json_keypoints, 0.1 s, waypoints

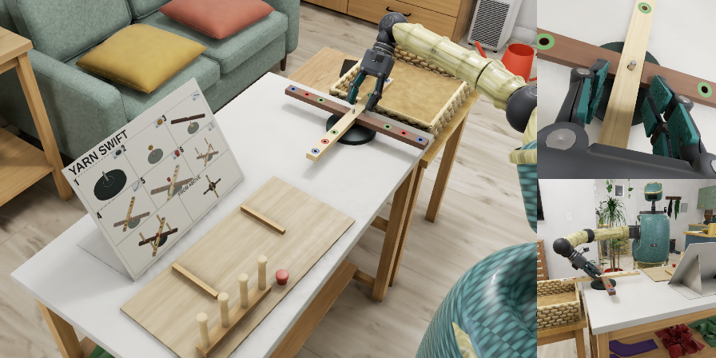R 891 -407 78, -26 64 -72, 93 37 -1, 52. Base. Camera -99 581 1051, 61 -41 -68, -55 -83 1
{"arm": {"points": [923.2, -484.7, 163.9, 858.1, -420.6, 78.2, 924.7, -394.1, 77.5]}, "base": [0.0, 0.0, 0.000]}

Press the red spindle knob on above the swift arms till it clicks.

{"arm": {"points": [894.1, -428.5, 206.3, 830.6, -363.4, 120.3, 897.4, -337.7, 120.1]}, "base": [0.1, 0.0, 0.000]}
